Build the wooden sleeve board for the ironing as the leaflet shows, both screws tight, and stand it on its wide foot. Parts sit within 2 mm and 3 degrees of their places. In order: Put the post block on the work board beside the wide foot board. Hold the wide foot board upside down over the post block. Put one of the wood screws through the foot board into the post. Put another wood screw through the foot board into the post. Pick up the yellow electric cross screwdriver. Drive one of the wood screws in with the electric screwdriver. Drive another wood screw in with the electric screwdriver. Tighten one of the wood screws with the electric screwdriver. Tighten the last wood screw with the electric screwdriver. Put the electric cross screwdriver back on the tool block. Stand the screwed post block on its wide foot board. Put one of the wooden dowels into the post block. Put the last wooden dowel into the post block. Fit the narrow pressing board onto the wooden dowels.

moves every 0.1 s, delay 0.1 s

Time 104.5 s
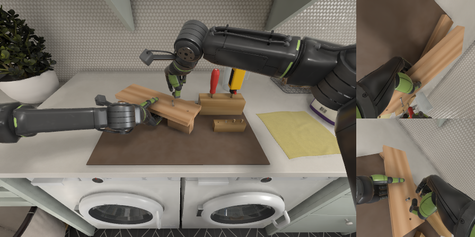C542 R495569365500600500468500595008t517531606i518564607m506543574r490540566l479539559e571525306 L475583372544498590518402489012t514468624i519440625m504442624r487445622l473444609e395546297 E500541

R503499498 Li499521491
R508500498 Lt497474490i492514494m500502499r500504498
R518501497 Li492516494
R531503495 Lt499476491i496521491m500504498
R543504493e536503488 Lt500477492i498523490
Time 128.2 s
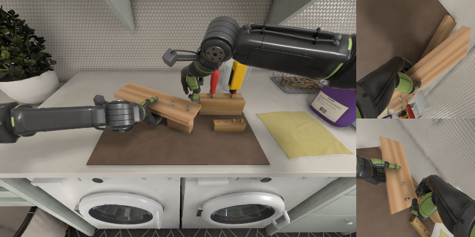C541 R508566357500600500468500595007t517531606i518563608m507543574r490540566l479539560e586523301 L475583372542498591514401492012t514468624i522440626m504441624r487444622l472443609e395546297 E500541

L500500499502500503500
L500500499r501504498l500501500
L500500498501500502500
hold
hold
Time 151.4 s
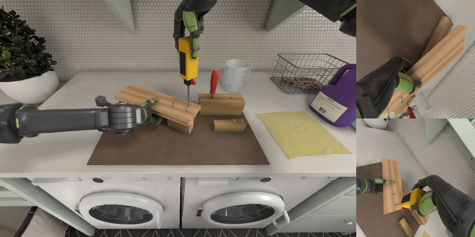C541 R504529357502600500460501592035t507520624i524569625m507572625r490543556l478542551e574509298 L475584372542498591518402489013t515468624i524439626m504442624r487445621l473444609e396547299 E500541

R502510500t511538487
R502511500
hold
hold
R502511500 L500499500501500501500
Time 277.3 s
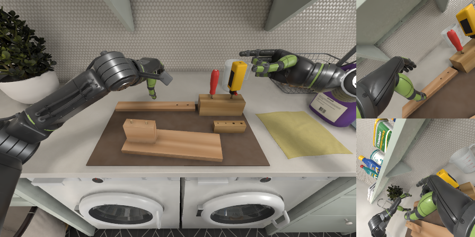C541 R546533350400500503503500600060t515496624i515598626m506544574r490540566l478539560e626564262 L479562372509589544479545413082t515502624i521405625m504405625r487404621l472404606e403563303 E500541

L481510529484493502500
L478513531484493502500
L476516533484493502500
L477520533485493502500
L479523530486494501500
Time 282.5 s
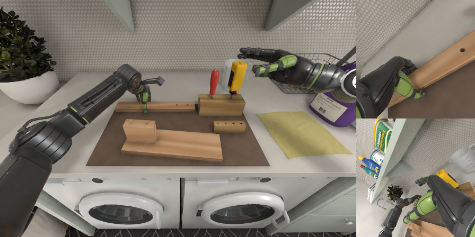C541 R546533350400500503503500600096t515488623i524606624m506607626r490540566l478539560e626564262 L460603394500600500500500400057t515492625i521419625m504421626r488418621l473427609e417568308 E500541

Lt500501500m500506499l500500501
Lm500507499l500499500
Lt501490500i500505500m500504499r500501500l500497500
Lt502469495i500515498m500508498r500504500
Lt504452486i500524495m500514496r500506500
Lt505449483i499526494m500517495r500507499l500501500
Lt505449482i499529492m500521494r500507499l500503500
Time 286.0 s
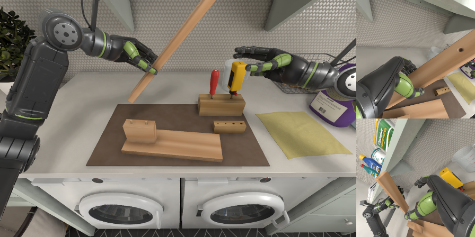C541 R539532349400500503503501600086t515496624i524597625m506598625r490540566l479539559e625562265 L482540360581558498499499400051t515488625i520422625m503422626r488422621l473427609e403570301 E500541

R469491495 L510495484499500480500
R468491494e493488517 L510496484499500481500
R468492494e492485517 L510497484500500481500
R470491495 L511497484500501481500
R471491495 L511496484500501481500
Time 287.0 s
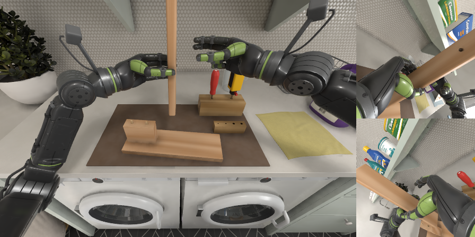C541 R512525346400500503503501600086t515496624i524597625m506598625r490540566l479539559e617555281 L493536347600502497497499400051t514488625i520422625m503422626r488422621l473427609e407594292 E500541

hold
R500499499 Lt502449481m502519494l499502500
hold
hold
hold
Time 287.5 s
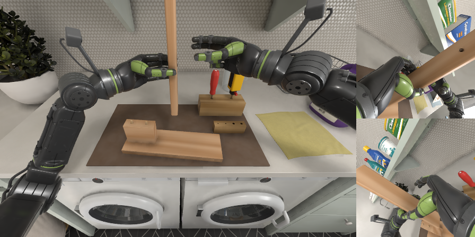C541 R511525346400500503503501600086t515496624i524597625m506598625r490540566l479539559e616555282 L494536346600500497497500400051t512489624i520423625m505422626r488421621l472427609e408595292 E500541

R500499498
hold
Lt506448481i500527492r500507499
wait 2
R497498498
R494497498500500499500 Lt507448482i499527493m500519495
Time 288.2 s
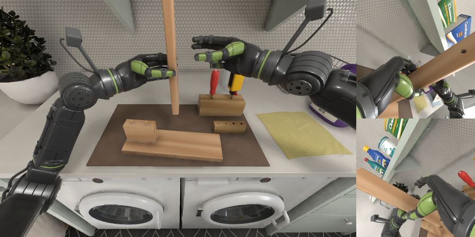C541 R511525346400500503503501600086t515496624i524597625m506598625r490540566l479539559e616555281 L494536346600500497497500400051t511489624i521423625m505422626r488421621l472427609e408595292 E500541

R489497498501500498500
R485496498501501497500
R482496498500501497500
R482496497500500498500 Lt507448481l501501500
R483497498e489496512
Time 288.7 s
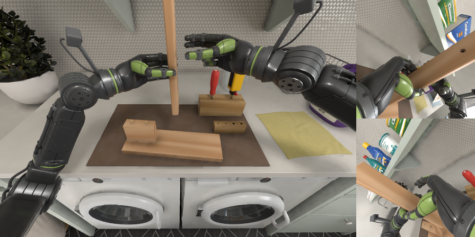C541 R504524346400504504504500600086t515496624i524597625m506598625r490540566l479539559e611555288 L494536346600500497497500400051t513489624i521423625m505422626r488421622l472428609e408595292 E500541

R485499499e489499511
R487500498e489501510 L500498498
R489499498
R492499499
R495500499
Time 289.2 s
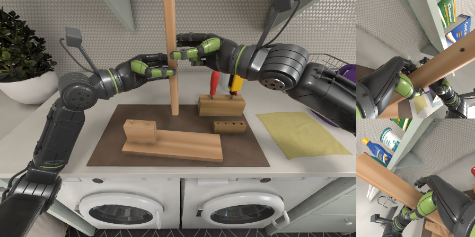C541 R498524346400505504504500600086t515496624i524597625m506598625r490540566l479539559e607555292 L494536346600500497497500400051t514489624i521423625m505422626r488421622l473428609e408595291 E500541

hold
R499499498
Rt500505500i500495500m500495500
hold
Rt500505500i500495500m500495500 Lt507448481l500501500
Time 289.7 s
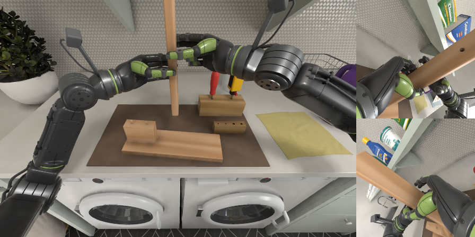C541 R497524346400504504504500600081t515499624i524594625m506595625r490540566l479539559e606555293 L494536346600500497497500400051t514489624i521423625m505422626r488421622l473428609e408595291 E500541

Rt500505500i500495500m500495500
Rt500505500i500495500m500495500
Rt500505500i500495500m500495500
Rt500504500i500495500m500495500
Rt500504500i500495500m500495500
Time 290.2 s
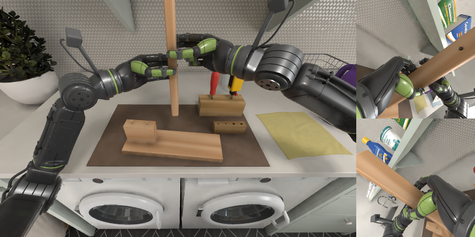C541 R497524346400505504504500600066t515506624i523587625m506588625r490540566l479539559e606555293 L494536346600500497497500400051t516489625i521422625m505422626r488422621l472429609e408595291 E500541

Rt500504500i500495500m500495500
Rt500504500i500495500m500495500
Rt500504500i501500500m500495500
Rt500504500i500501500m500495500
Rt500499500m500501500
Rt500514499i499492500m500493499r500500498l500500499
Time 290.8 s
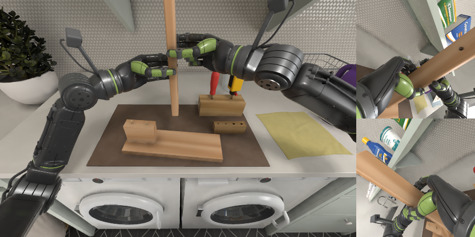C541 R497524346400505504504500600056t515511624i524583625m506582626r490540566l479539559e606555293 L494536346600500497497500400051t516489625i521422625m505422626r488422621l472429609e408595291 E500541

Rt502529495i499484498m500485496r500500497l500500497
Rt503540489i498479496m499479494
Rr500500497
Rt503540488i498478496m499478494r500500497l501501498
Rl501501498
Rr500500497l501501498
Rr500500497l500500498 Lt504448481i499528492r500506499l501499500
Lt502459489i499522495m500514496r500505499
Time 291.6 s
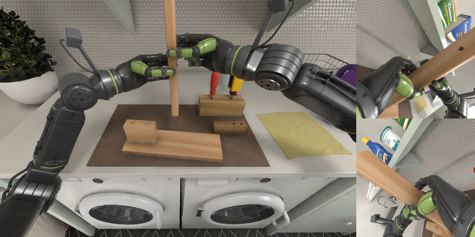C541 R497524346400505504504500600052t515514625i523581625m506581625r490540561l479540555e606555293 L494536346600500497497500400051t516489625i521422625m505422626r488422621l472429609e408595291 E500541

Rr500501497l500500498 Lt500485499i500507499m500505499r500502500l500499500
Lt500501500i501499500m500499500r500499500
Lt501503500i501497500m501497500r500496500l499497500
Ri499478496r499501499l500501499 Lt501504499i500495500m501495500r500494500l500495500
Lt501513499i500483500m500484499r500484500l500483500
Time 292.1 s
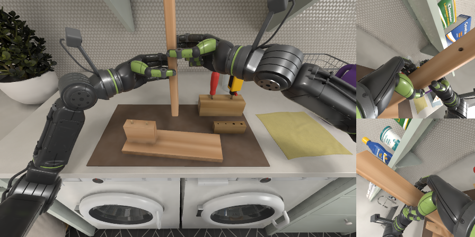C541 R496524346400505504504500600052t514514624i523581625m506580625r490541557l479541552e606555293 L494536346600500497497500400058t515492624i521419625m505419626r487419622l472425609e408595291 E500541

Lt500513499i500483500m499485499r500485500l500482498
Rr500501499l500501499 Lt500508500i500491500m499490499r500491500
Lt499500500l500493497
hold
hold
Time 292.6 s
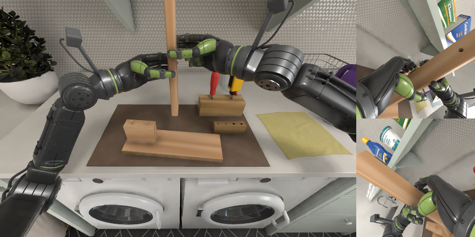C541 R497524346400505504504500600052t514514624i523581625m506580625r490542556l478542551e606555293 L494536346600500497497500400083t515503624i521405626m504405625r487405622l473409609e408595291 E500541

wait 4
L501499498
hold
hold
L500499499
hold
L499499499
Rt506540488r500501500 L495499498
L489499499
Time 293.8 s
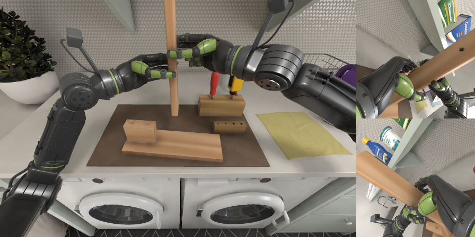C541 R497524346400505504504500600052t514514624i523581625m506580625r490542556l478542551e606555293 L494536346600500497497500400081t515501624i521406626m504405625r487405622l473408608e407595291 E500541

L479499499
L469499500
L461498501
L457499504t500493501i500503500m500505500r500504500l500506501
R502499498 L454499507
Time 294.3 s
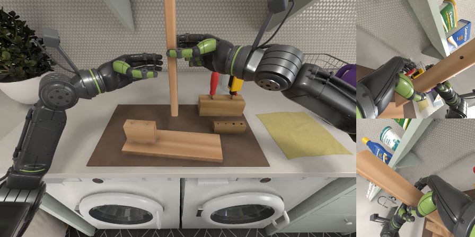C541 R497524346400505504504500600052t516514625i523581625m506580625r490543556l478542551e606555293 L481536347600500497497499400081t515501624i521406626m504405625r487405622l473408608e399594286 E500541

R506498498 L452499510t500494500i500503500m500505500r500505500l499505501
R511498499 L452499512501501500500t500496500i500503500m500505500r500505500l499499499
R515498499501500499500 L456500512502501501500t500497500i500503500m500505500r500505500l499497498
R515498498500500496500 L465501508504503504500t500496500i500503500m500505500r500505500l499497498
R514498498500500493500 L476502503506505507500t500496500i500503500m500505500r500505500l499492498
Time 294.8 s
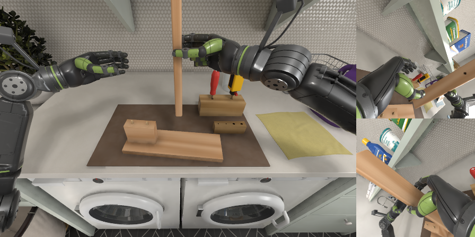C541 R502524346400506504504500600052t516514625i523581625m506580625r490543556l478542551e611553289 L454536354600502496496501400066t515493625i521411626m504414625r487413622l474417611e391591280 E500541

R511499498500501489500 L486503499509506509500i500503500m500505500r500505500
R508500498499501485500 L492503496511507511500t500496500i500504500m500505500r500505500
R506500498499500482500 L495504495512508512500t500496500m500505500r500505500
R505500498499500481500 L496504494512508513500t500496500i500504500m500505500r500505500
R504501498499500481500t503540488m500479494 L497504494512508513500t500496500i500504500m500505500r500505500
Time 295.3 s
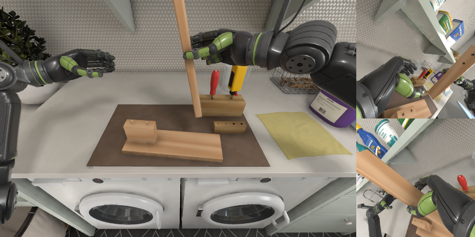C541 R506526345405532504504500600052t516514625i523581625m506580625r490543556l478542551e611543287 L447540353596522485481517403054t515487625i521416626m504421625r487421622l472410609e391587283 E500541

R504501499499500481500 L496504494511508512500t500496500i500504500m500505500r500505500
R503502498500501481500e490478504 L496504494511508512500t500496500i500504500m500505500r500505500
R502504497500501481500 L496504495512508512500t500496500i500505500m500505500r500505500
R498508496499501481500 L496504494512508512500t500496500i500505500m500505500r500505500
R494511494499500481500 L497504493512508512500t500496500i500506500m500505500r500505500
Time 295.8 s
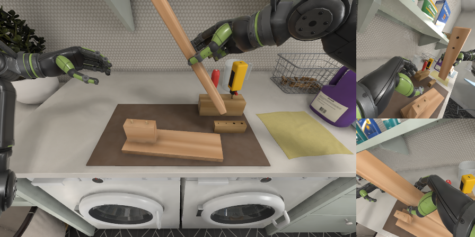C541 R508529345422563504505501600052t515514625i524581625m506580625r490543556l478542551e606532290 L444543350585548478461531413041t515482625i521422626m504429625r487429622l472410609e391581287 E500541

R492514494499500481500 L497505494511508513500t500496500i500506500m500505500r500506500
R491516493499501481500 L497504494511508513500t500496500i500506500m500505500r500506500
R491517493499501481500 L496504493512508512500t500496500i500506500m500505500r500506500
R491517493500500481500 L497504493512508512500t500495500i500506500m500505500r500506500
R491516493500500481500 L497504493511508512500t500495500i500506500m500505500r500506500
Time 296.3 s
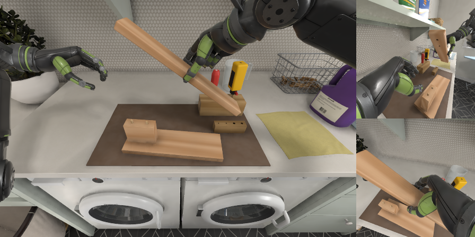C541 R505538342447585502506501600052t515514625i524581625m506580625r490543556l478542551e597525294 L441546347570568479442536427028t515477625i521430626m504436625r487436622l472410609e391577289 E500541

R491517493499501481500 L497504493511508512500t500495500i500507500m500505500r500506500
R490517493499501482500e471483508 L497505493512507512500t500495500i500507500m500505500r500506500
R490517493499500482500e470484507 L497505493512508512500t500495500i500507500m500505500r500506500
R491517493499500482500 L498505493511508513500t500495500i500507500m500505500r500506500
R492519494499500483500 L498505492511508513500t500495500i500507500m500505500
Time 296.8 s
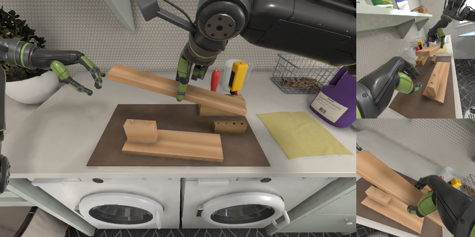C541 R500549339480598501507501600052t515514625i524581625m506580625r490543556l478542551e582517299 L438551345549586487424535445012t515469625i521441626m504444625r488445622l472410609e391573290 E500541

R494520495500500487500 L498505492512508512500t500495500i500507500m500504500e495494498
R497522496500500491500 L498505493512508512500t500495500e490491493
R499524497 L498505493511507511500t500495500e491491494
R501524498500500499500 L499503493509506509500t500495500
R502524498 L500503495506505507500t500495500
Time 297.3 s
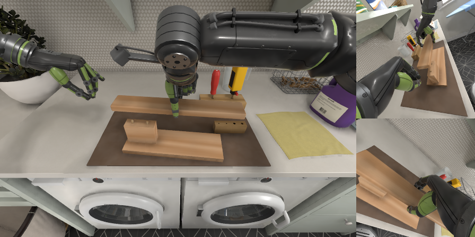C541 R498562337501600499507501600052t515514625i524581625m506580625r490543556l478542551e572516303 L435555342527596501410526464000t515462625i521449626m504449626r488450622l472410609e388569288 E500541

R501521499 L500501497504503505500t501488495i500507497m500503498
R501514499 L500500498t503476489i499514494m500507497l500501500
R501508498 Lt504471484i498518491m501508495
Lt503477489i498514493m501506497l500501500
Lt502488494i498509496m500502498l500502500
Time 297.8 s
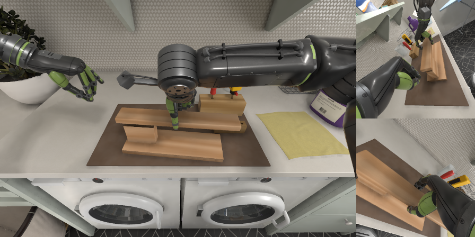C541 R497572337501600499507501600052t515514625i524581625m506580625r490543556l478542551e572521305 L434556341520598506407521470000t515455623i522449626m504452624r488450622l472411609e387569287 E500541

Lt500498498i499504498m499500500
R501498499 Lt500503500i500502500m499499501
hold
Ll500501500
R502498499 L502498498
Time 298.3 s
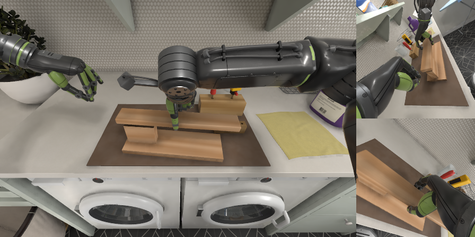C541 R497573337501600499507501600052t515514625i524581625m506580625r490543556l478542551e572521305 L434556341520598506407521470000t515458623i522448626m504451625r488450622l472413609e387569288 E500541

R503497499 L503498498
Lt500498500i499502499l500501500
hold
L501499499
hold
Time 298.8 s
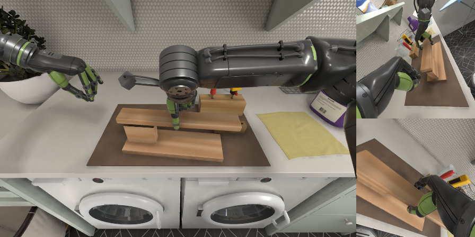C541 R498573337501600499507501600052t515514625i524581625m506580625r490543556l478542551e572521305 L435556341520598506407521470000t514459623i522449626m504450625r488450622l472415609e387569288 E500541

R501499499t505540487 L504499499
R501500499500501499500 L509500498m501501499
R501501500 L518501498
R500502500 L528503498
R501502500 L535504498t501498499
